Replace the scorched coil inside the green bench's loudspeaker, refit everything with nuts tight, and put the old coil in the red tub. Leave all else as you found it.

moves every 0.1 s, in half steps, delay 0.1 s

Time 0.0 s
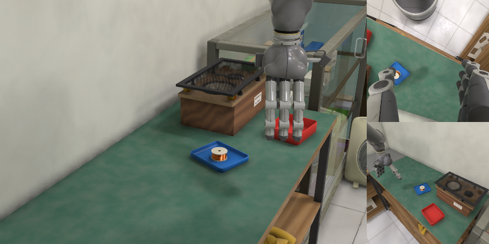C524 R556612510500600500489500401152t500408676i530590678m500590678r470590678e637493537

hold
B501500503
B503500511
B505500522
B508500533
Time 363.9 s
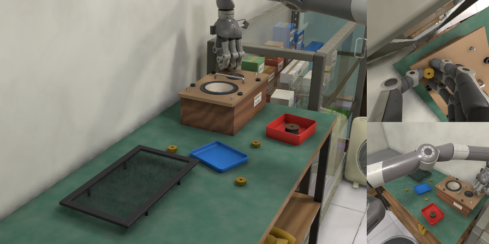C524 R540633682502600497546496411023t500478676i530516676m500525679r470514677e583553596

R499484498500464500500t500498500i500503500m500502500r500503500
R499488498500436500500t500497499i500504500m500504499r500504500
R501496497500410500500t500495500i500507501m500505500r500508501
R499500498500398500500t500495500i500507501m500502500r500510501
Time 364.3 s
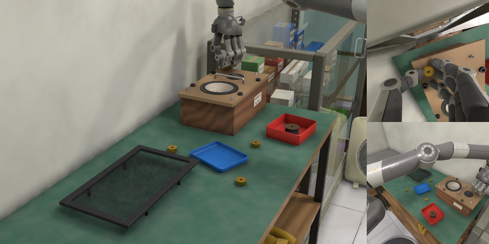C524 R540631682503600498569496428027t500476676i530518676m500527679r470516677e583552596

R499498498500396500500i500506501m500499500
R501500497500396500500i500505501r500506501
R501500497500396500500
R501500497500396500500t500499500
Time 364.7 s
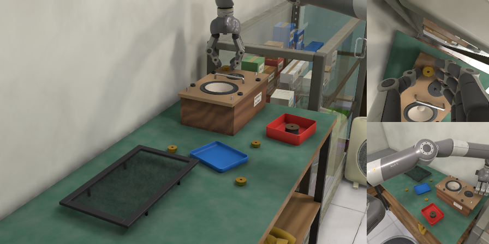C524 R540631681504600500600496498033t500472676i530525677m500528678r470525678e582547595

R501498497500396500500
R502498499500396500500
R502498499500396500500e504478498
R502500499500398500500
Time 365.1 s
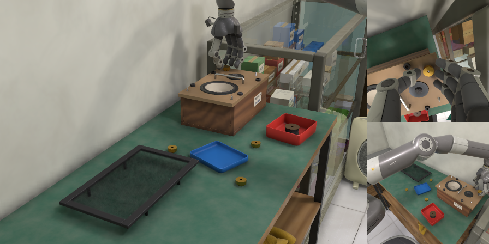C524 R540631681502600503571496570033t500471676i530527678m500528678r470526678e583541593

R499500498500396500500
R502500499500396500500
R503498501500396500500
R503500501500398500500
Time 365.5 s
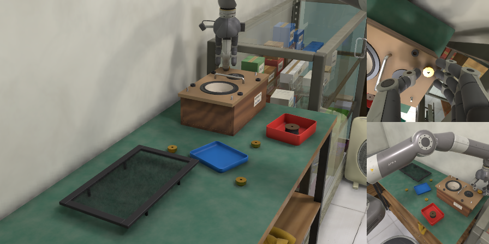C524 R540631681500600504500496600033t500471676i530527678m500528678r470527678e585537594

R503500501500400500500
R503500501500400500500
R503500501500400500500
R501498502500402500500
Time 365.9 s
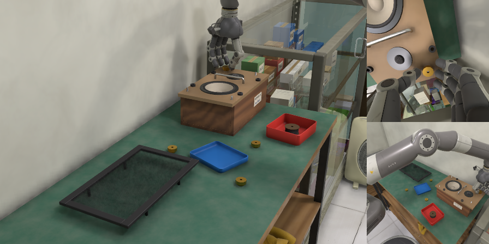C524 R541631681497600503430496571033t500471676i530527678m500528678r470527678e590534597

R501498502500402500500
R501500502500400500500
R501500502500400500500
R500500500499402498500
